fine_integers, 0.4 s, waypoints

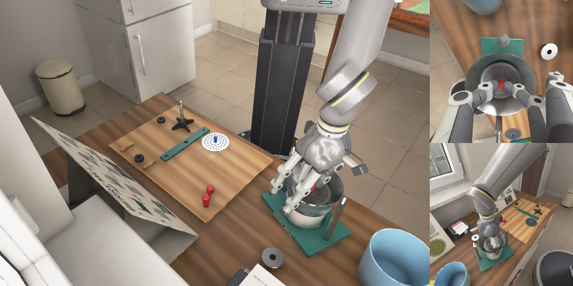R 669 103 879, -1 0 -100, 63 -77 0, 6, tips 0 -17 175, 30 103 173, 0 13 177, -30 94 176. Base. Camera 1193 -23 1461, -72 -16 -68, -22 98 -1
66895,10322,87882,-29579,-10538,82,648,0,-1703,17526,3034,10296,17341,0,1276,17749,-3034,9411,17588,0,0,0

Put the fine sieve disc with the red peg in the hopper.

66900,10291,85052,-29590,-10538,-14,0,0,-709,17167,3034,10796,16996,0,-358,17091,-3034,9420,17580,52,0,2
